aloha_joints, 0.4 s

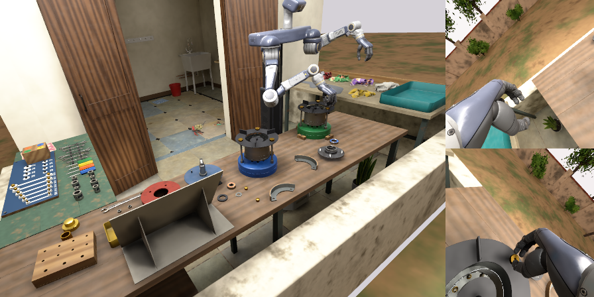R joints 39 42 -79 115 21 -88 40, 447 -68 226, 0 -1 -100, 97 26 -1, 12, tips 15 34 124, 23 61 125, 6 61 125, -10 41 66, -21 39 60. L joints 106 93 -66 111 101 -73 3, 370 411 422, 0 -1 -100, -100 9 0, 38, tips 15 -20 124, 24 -73 126, 6 -73 126, -10 -40 66, -21 -39 60. Torso joints 699. Base. Camera 1337 -1449 782, -75 47 -47, 57 81 -9
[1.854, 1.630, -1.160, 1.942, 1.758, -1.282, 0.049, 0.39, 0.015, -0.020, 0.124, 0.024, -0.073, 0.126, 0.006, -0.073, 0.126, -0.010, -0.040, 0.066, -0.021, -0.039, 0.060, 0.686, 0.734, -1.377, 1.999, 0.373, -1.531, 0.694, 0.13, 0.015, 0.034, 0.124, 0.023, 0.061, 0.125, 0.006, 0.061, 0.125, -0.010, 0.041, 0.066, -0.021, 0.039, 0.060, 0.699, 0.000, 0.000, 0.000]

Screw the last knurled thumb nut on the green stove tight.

[1.853, 1.630, -1.161, 1.940, 1.757, -1.282, 0.048, 0.40, 0.015, -0.020, 0.124, 0.024, -0.073, 0.126, 0.006, -0.073, 0.126, -0.010, -0.040, 0.066, -0.022, -0.039, 0.060, 0.807, 0.914, -1.345, 1.780, 1.162, -1.272, -0.344, 0.05, 0.016, 0.039, 0.122, 0.023, 0.058, 0.124, 0.006, 0.058, 0.124, -0.010, 0.041, 0.065, -0.021, 0.039, 0.059, 0.699, 0.000, 0.000, 0.000]
